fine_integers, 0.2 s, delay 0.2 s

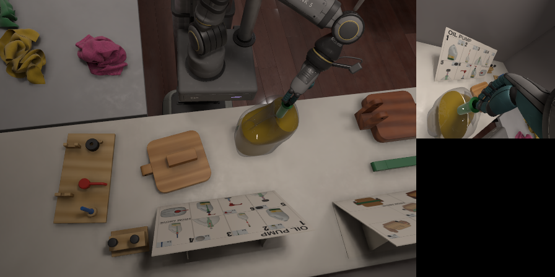R 325 215 344, -1 0 -100, 64 -77 -1, 5, tips 13 30 104, 18 47 105, 4 48 105. Base. Camera 685 -77 1020, -35 8 -93, 6 100 6
32506,21531,34441,-29457,-10701,120,483,1313,2990,10417,1807,4663,10503,394,4805,10527,0,0,0

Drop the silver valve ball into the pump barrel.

32427,21394,33220,-29458,-10702,124,0,1245,3526,10246,1745,4516,10421,413,4429,10354,12,-3,4
